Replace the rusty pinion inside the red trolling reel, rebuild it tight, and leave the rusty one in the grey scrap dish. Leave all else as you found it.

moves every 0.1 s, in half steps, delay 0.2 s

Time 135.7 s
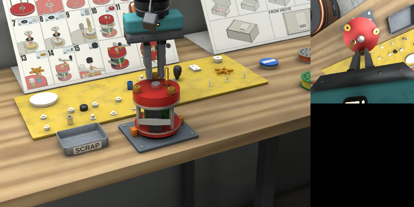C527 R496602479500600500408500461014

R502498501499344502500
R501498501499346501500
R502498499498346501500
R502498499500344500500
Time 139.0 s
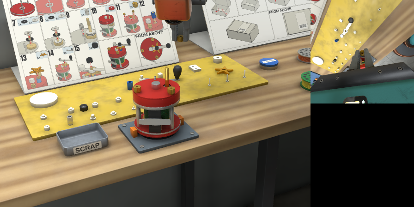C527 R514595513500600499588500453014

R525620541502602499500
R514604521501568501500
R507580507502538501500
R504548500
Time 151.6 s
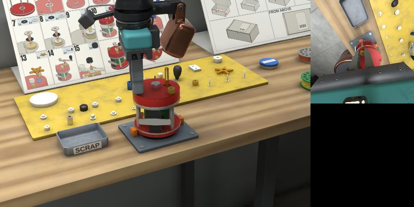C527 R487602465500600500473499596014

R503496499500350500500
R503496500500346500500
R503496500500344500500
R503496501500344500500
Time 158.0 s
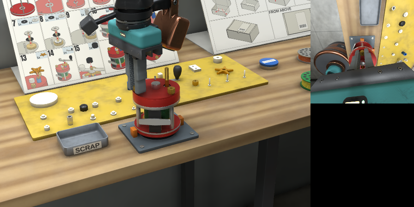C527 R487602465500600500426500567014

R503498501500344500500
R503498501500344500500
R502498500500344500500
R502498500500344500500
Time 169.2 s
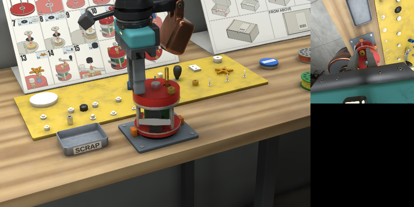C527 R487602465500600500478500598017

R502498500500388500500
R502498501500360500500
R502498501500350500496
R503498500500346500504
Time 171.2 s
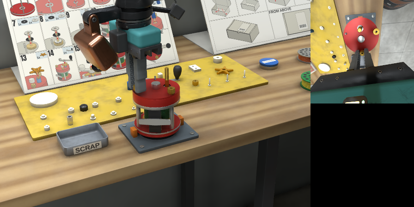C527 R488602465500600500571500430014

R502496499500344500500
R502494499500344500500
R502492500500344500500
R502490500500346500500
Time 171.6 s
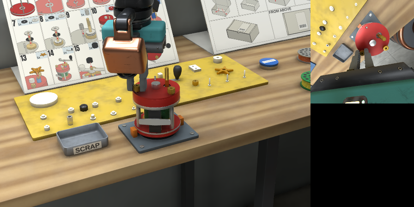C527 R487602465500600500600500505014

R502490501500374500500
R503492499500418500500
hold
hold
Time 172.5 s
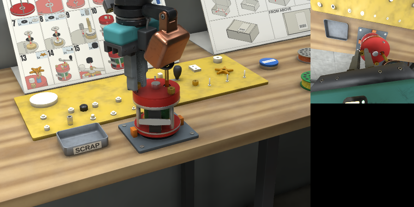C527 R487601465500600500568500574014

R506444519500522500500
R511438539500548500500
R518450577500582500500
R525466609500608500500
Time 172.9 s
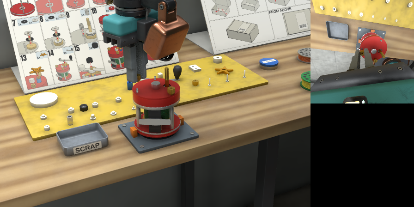C527 R488594467500600500574500567014

R531484637500628500500
R533498648500638500500
R534516649502642501500
R535540643502644500500
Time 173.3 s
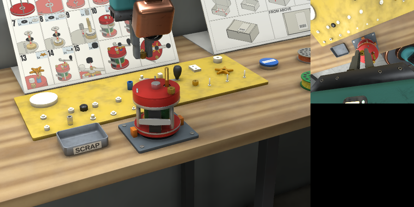C527 R492591488500600499600500503014

R531572624502644500500
R527598600502640499500
R518616569502626499500
R512618543502606499500
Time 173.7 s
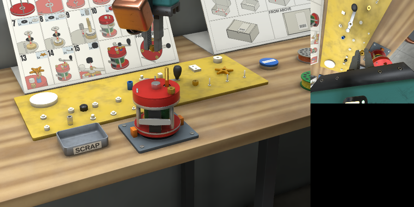C527 R496599505500600499580499440014

R508602521501572501500
R506580509502540501500
R503548502
hold
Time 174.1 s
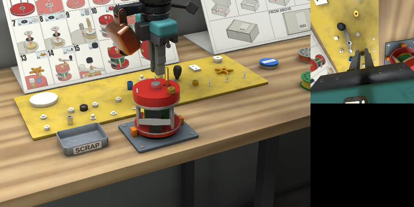C527 R497616511500600500544500410014

hold
hold
hold
R502508501
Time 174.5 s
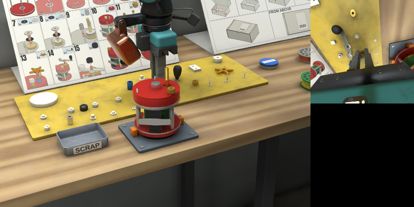C527 R497619511500600500542500409014

R502518501
R502528501
R503530499
R503526499
R503520499
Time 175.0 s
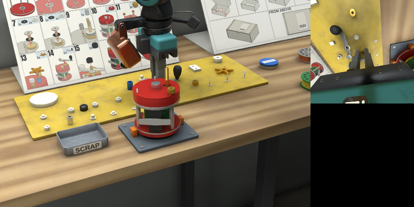C527 R497623511500600500542500409014

hold
R500506500500500500512
hold
hold
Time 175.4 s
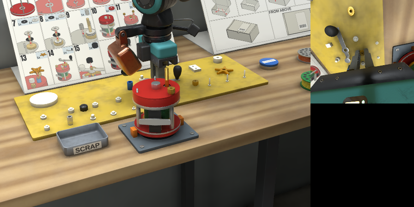C527 R497626511500600500542500409020

R503498499
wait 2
R503474499
R503450499
R503422499
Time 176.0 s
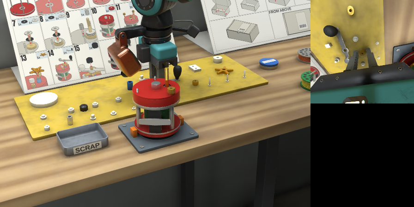C527 R497626511500600500542500409026

R502406496500506500497
R502400492500542500500
R503400484500582500500
R506406474500618500500
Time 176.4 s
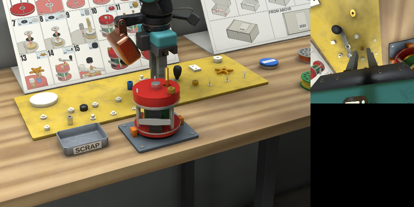C527 R497616511500600500541500409023

R508412465500636500500
R509422453500642500500
R510430445500644502500
R511444435501644502500
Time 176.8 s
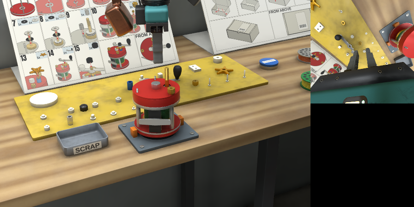C527 R498601507500600500483500401023

R511456428500644500500
R513466420500644500500
R513478417500642500500
R513484417500642500500
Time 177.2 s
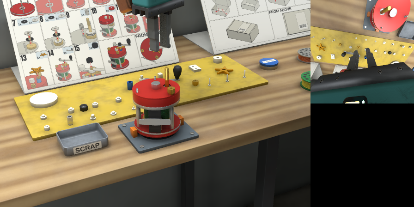C527 R499593497500600500420500440023

R514490416500640500500
R514496417500638500500
R514496416500636500500
R513498418500636500500
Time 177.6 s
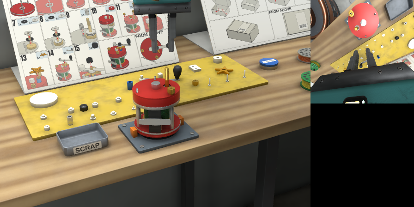C527 R501591484500600500401500511023

R514498417498636501500
R512500419498636501500
R511508427499626501500
R510522443500602500500
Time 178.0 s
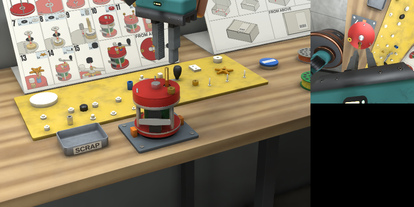C527 R503591470500600500440499580023

R507528463500572500500
R506522481
hold
hold
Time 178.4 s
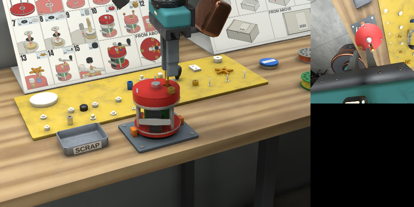C527 R504595463500600501482499598023

hold
hold
R502516500
R502534500498502500500
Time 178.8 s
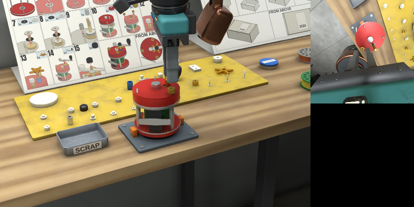C527 R504595462500600501485499599023

R502542500
R502538500
R502524498
hold
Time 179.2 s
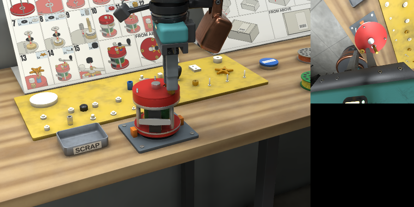C527 R504601463500600500486500599023

hold
R504498501
R504498501500500500484
hold
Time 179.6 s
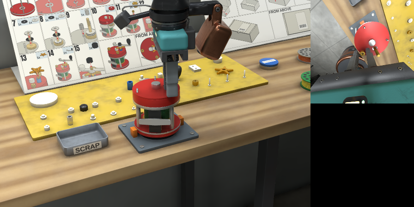C527 R504603462500600500486500599021

hold
hold
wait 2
R502498500500454500500
R502498500500408500500
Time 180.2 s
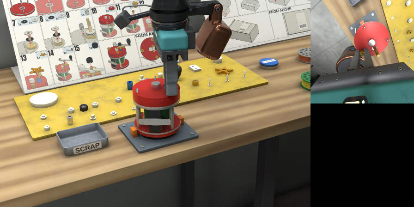C527 R504603462500600500486500599013

R502498500500368500500
R502498501499352502500
R503498499499346502500
R503498500499344502500
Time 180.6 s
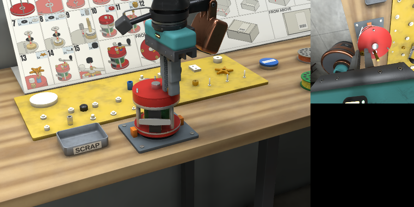C527 R504603462500600500436500577013

R503498500500344500500
R503498501500344500500
R502498501500344500500
R502498500500344500500
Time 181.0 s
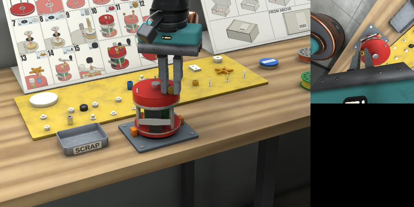C527 R504603462500600500400500494013

R502498500500344500500
R502498501500344500500
R502498501500344500500
R500498500500344500500
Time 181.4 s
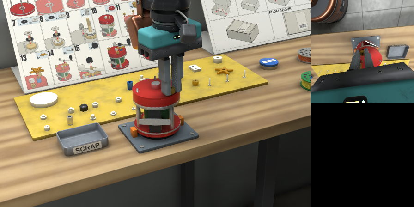C527 R504603462500600500429500429013

R500498500500346500500
R500498500500346500500
R500498500500344500500
R500498500498344500500
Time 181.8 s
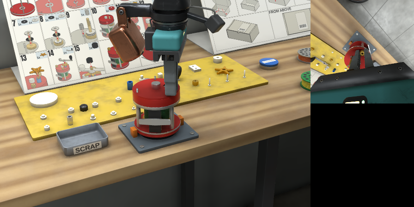C527 R504602463500600500514500401013

R500498500498344500500
R500498500500344500500
R501498498500344500500
R502498499500344500500
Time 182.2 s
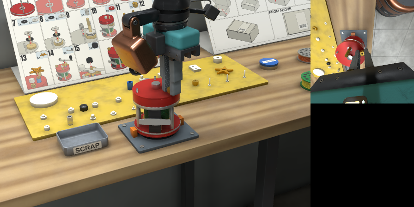C527 R504602463500600500576500435013

R502498499500344500500
R501498498500344500500
R502498498500344500500
R502498498500352500500
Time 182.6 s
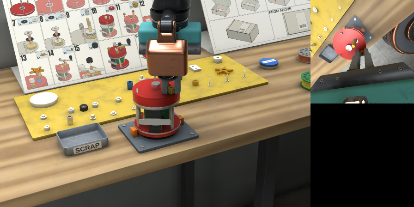C527 R504602463500600500599500513013

R503498499500390500500
R503498499500444500510
R501498498500518500500
R501498499500580500500
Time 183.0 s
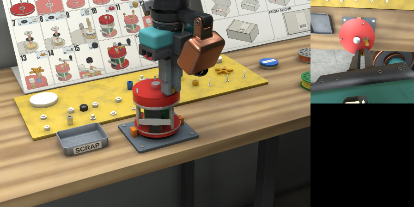C527 R504602463500600500571500570013

R501498499500624500500
R501498498500644500500
R503498499500652500500
R502496499500654500500
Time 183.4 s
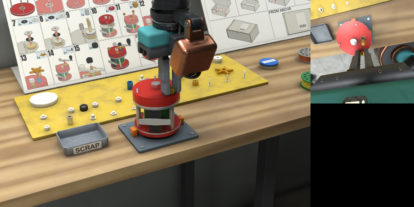C527 R504603462500600500596500527023

R504496500500654500500
R502496500500654500500
R503498501500652500500
R503498501501652502500
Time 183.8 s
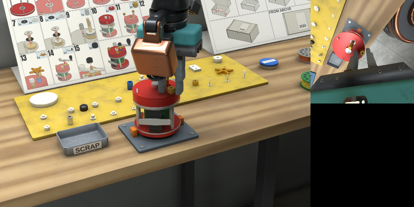C527 R504602462501600500586500448023

R503498500501652501500
R503496500500654503500
R503496499499654502500
R502496498500654502500
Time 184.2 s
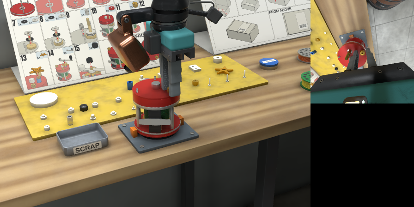C527 R504602463500600500511500401023

R502498500500654500500
R502498500500652500500
R503498501500652500500
R503498501500652500500
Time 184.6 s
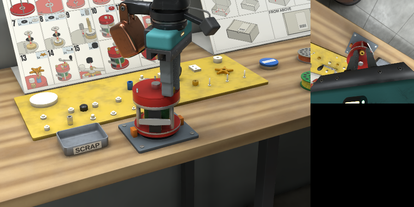C527 R504602463500600500435500424023

R503498500500654500500
R503498499500654500500
R503496499501654498500
R502496498500654500500
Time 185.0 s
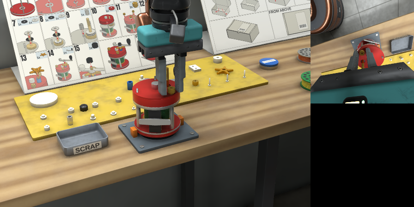C527 R504603463500600499400500495023

R502496500500652500500
R502498499500652500500
R503498501500652500500
R503498500500654500500
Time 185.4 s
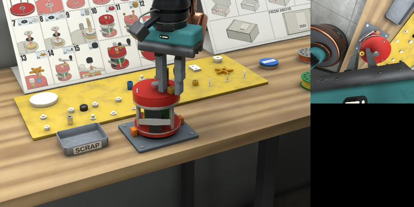C527 R504602462500600500421500561023

R503498500500626500500
R503496499500582500486
R502498501500510500500
R502498500500440500500
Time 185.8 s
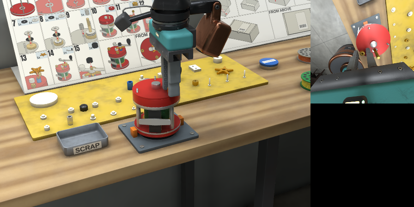C527 R504602462500600500479500598019

R502498500500388500500
R502498501500360500500
R502498501500350500500
R503498500500346500500
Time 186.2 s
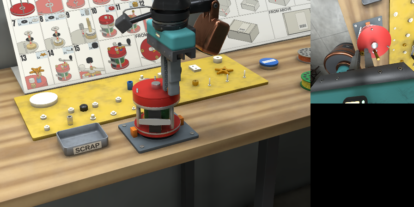C527 R504602462500600500434500575014

R503498500500344500500
R503498501500344500500
R503498501500344500500
R502498500500344500500
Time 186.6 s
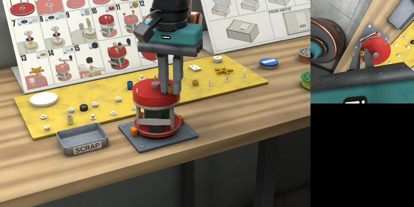C527 R504602462500600500400500502014

R502498500500344500500
R502496501500344500500
R502496501499344502500
R500498500499344502500
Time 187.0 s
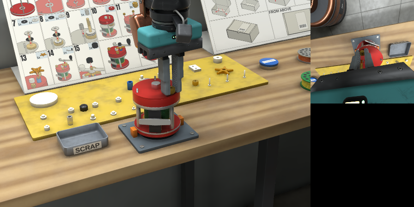C527 R504602462501600500424500436014

R500498500498346501500
R500498500498346501500
R500498500498344500500
R500498500500344500500
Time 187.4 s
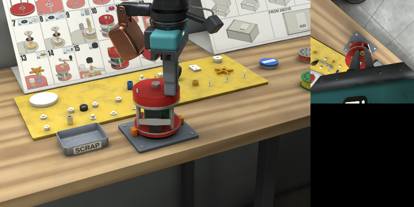C527 R504602462501600500495500400014

R500498500500344502500
R500498500499344502500
R500498500499344502500
R501498499499344501500
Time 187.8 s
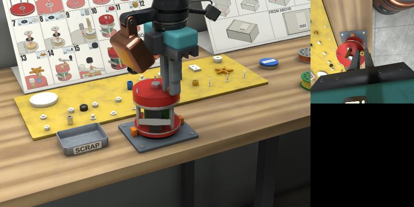C527 R504602463500600500578500437014

R502498499500344500500
R502498499500344500500
R502498500500344500500
R502496498500346500500
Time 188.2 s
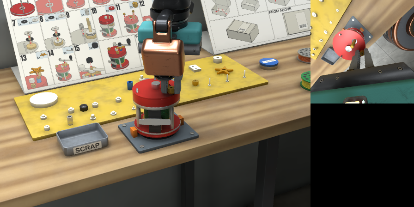C527 R504602463500600500600500504014

R502496499500374500500
R503498499500418500500
hold
hold
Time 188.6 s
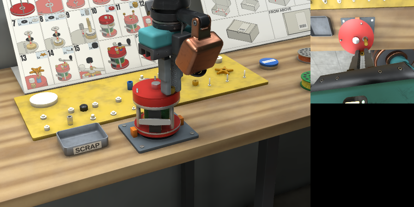C527 R504602463500600500573500568014

hold
hold
R501498499500506500510
R501498499500544500500
